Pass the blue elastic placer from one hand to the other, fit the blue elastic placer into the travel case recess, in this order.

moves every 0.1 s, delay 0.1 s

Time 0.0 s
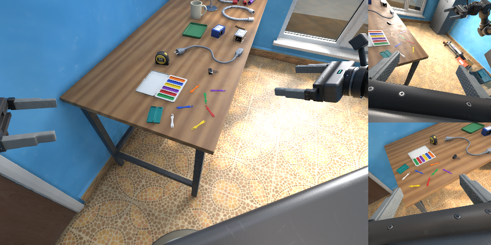C553 R570588354439548563570496572110e647587272 L431580314587531538544482412110e352591238

hold
R500503500 L500503500
R500509500e500509500 L500509500e500509500
R500518500e500518500 L500518500e500518500
R500524500e500524499 L500524500e500524499
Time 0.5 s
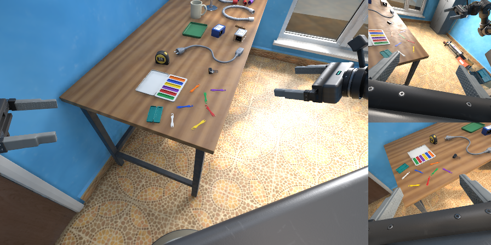C553 R570588354439548563570496572110e647587272 L431581314587531538544483412110e352591238

R500527500e499526498 L500527500e501525498
R500525500e499525499 L500525500e500523499
R500522500e500522500 L500522500e500522500
R500516500e501518502 L500516500e499519502
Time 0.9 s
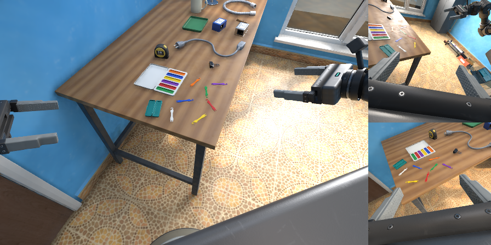C553 R570589354439548563570496572110e646587271 L431582314587531538544483412110e352591237

R500508500e502510503 L500508500e499513503
hold
hold
hold
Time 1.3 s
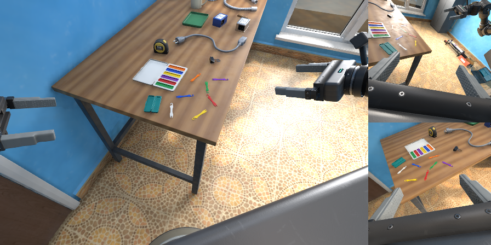C553 R570587354439548563570496572110e647586272 L431579314587531538544482412110e352591238

hold
R500501500 L500501500
hold
Re495510505
Re491516510
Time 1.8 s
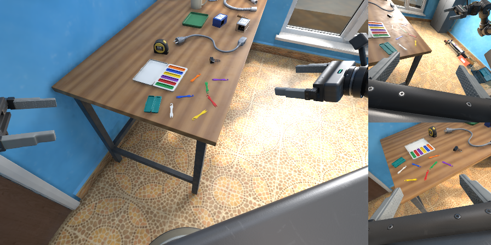C553 R570587354439548563570496572110e647586272 L431580314587531538544482412110e352591238

Re489518512
Re490516512
R500500500500500500460e489515513 L500500500500500500460
R497501502497501501460e494506513 L501500501500500500460
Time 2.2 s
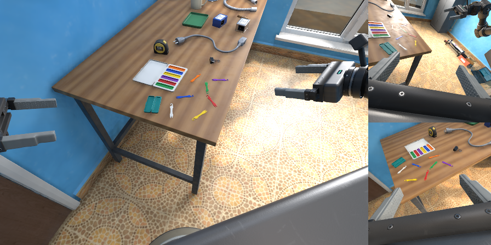C553 R570588354439548563570496572110e642595277 L431580314587531538544482412110e352591238

R492503504493503503460 L502501502500500501460
R487506507488505505460 L502502503500500501460
R484508509485507507460 L503502504499500502460
R482508511484508507460 L504502505499500502460
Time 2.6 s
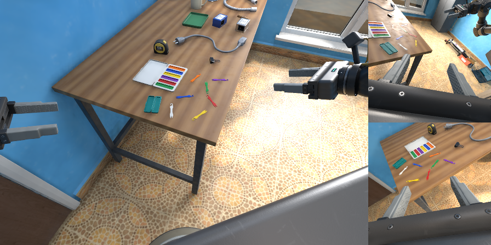C553 R567589356439551560572505569070e642592282 L431580315587531538544483412065e352591239

R481508511483509507466 L504501505499500502500
R481508511483509507500 L504502505
R481508510483509507500 L504502505499500502500
R483507509485509506500 L504502504
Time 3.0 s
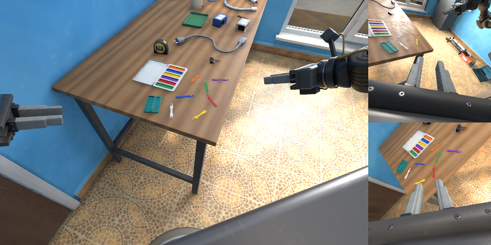C553 R560593360440559554578528556025e644579290 L433581317586534537545483412025e353590243

R487507508487508505500e501468516 L503501504500500502500
R489506507489508505500e494490518 L503502503
R487506508488508505500e485514526 L503501504500500502500
R484507510486509505500e476525534 L504501505499499502500
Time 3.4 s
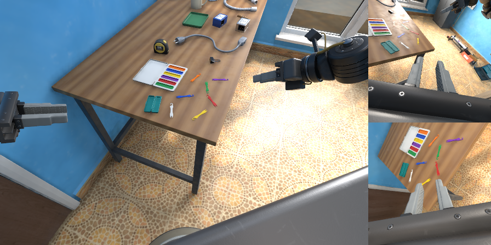C553 R554595364442565549581543539025e644566298 L435581319585536537545484412025e354590246

R481509510484510505500e474520536 L505502506499499502500
R480509510484511505500e476508533 L505503506499500502500
R481509510484511504500e476505531 L504503505499500502500
R482509510484511504500 L505502505499500503500
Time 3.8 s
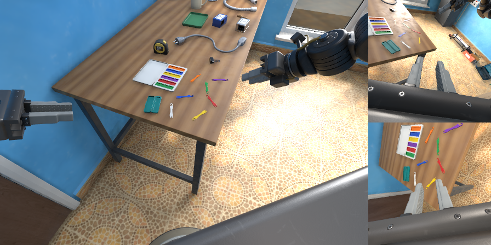C553 R547599368443570543581556517025e635573311 L436583321584539537546484413025e355589249

R482510510484512504500 L505502506
R482510510484512504500 L505502507499500503500
R481509511484513503500e474502525 L505503507499500503500
R481509511484513503500e476496523 L506502507499500503500
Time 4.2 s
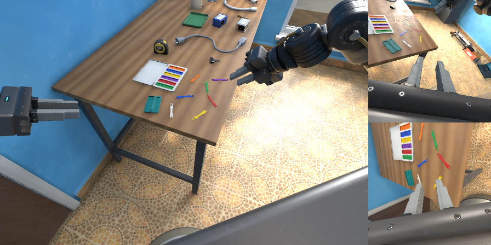C553 R539603372445576535578561490025e624577323 L438584323583543536546484413025e356588254

R481510510485513502500e480492520 L506503507
R482510510485513502500e479492519 L506502507500500503500e502494509
R482510510485513502500e479493518 L506503507499499503500e500490509
R482510510485513502500e478494517 L506503507499499503500e500489509
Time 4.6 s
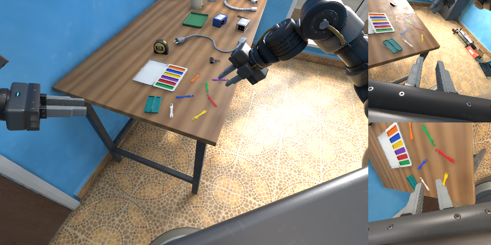C553 R531607376448581527572559463025e615575331 L441585326581546536547485413025e358587259

R482511510485514501500e476495517 L506503507499500503500
R482511510485514501500e476494516 L506502508499500504500
R481512510485514500500e476494515 L507503508499500504500
R482512510485514500500e475494515 L508503509499500503500e504491512
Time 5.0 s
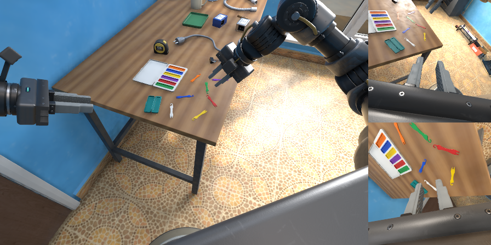C553 R524612381451585519561549438025e606572338 L443586330579551536548486413025e359583263

R482512510486514500500e474495514 L507504510499500504500e503489511
R482513510486514499500e473495513 L508504510499499504500e504488512
R482514510486514499500e471495512 L509504510499499504500e507490516
R482514510486515498500e470496512 L509504511498499504500e507488515
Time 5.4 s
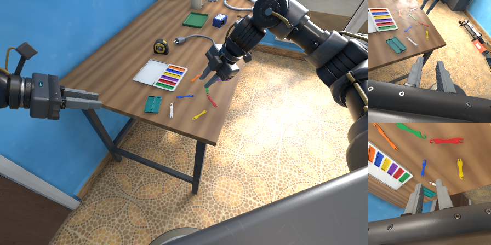C553 R516617385454588510547534418025e595570344 L447588334576555535549487414025e361579268

R481515510486515498500e470493511 L510505513498500505500e507485516
R481517510486515498500e470490510 L511506514498500506500e509484518
R483517509488514498500e472489509 L511506514499500506500e512487520
R486516508490512498500e473491507 L512505513498500506500e511486519
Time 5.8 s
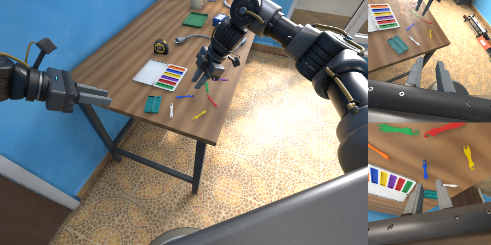C553 R509623389457590500529514405025e582567349 L451590339572561534550488414025e364574275

R489514506492509498500e477493505 L511504512498500505500e510485516
R492511505494507498500e482496503 L508503510499499504500e508486512
R495507503497504499500e489498502 L505503506500499503500e505490508
L502501502e502496503
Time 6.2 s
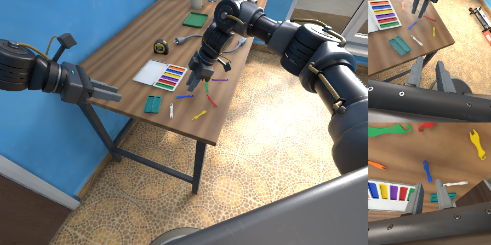C553 R503630392460591495514500401025e572564351 L455592344567567533551490415025e369567282

hold
R500500499500500500500
hold
R500502500
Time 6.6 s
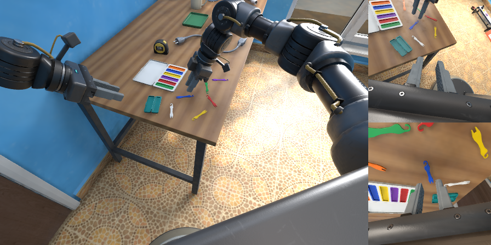C553 R503630392460591495514500401025e572564351 L456592344566567533552491415025e369567283

R500508500e500499501
R499514500
R500518500e500502500
R500519499e500501501
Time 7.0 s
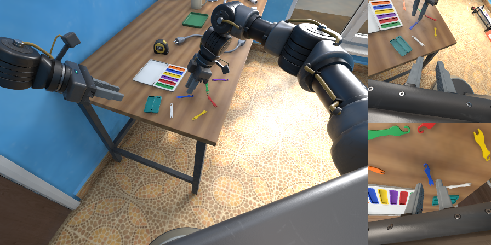C553 R503633392460591494514500401025e571564351 L456592344566567533552491415025e369567283

R500516500e500504499
R500511500e499505499
R500506500
hold
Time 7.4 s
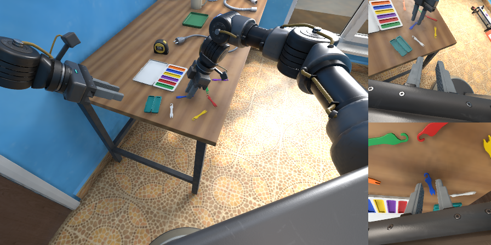C553 R503640392460591494514500401025e571566351 L456592344566567533552491415025e369567283

hold
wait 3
R500501500
R500502500
hold
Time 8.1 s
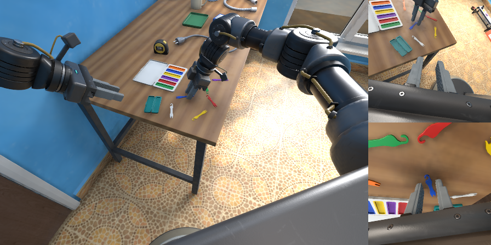C553 R503641392460591494514500401025e571566351 L456592344566567533552491415025e369567283

R500502500
R500503500
R500500500
hold
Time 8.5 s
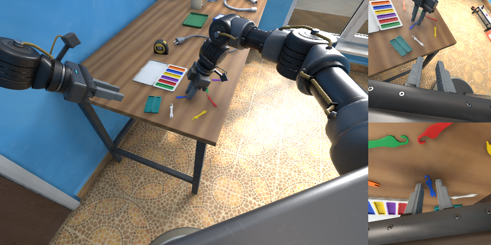C553 R503641392460591495514500401025e571567351 L456592345566567533552491415025e369567283

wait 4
R500500500500500500475
hold
hold
hold
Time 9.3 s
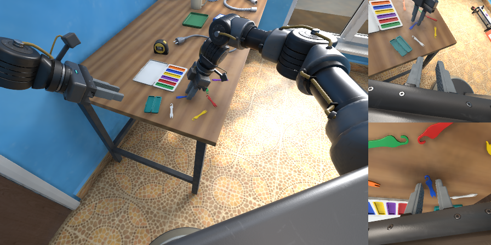C553 R503641392460591494514500401018e571567351 L456592344566567533552491415025e369567283

R500500499
hold
hold
hold
R500494500500499500500 L507502508499500504500
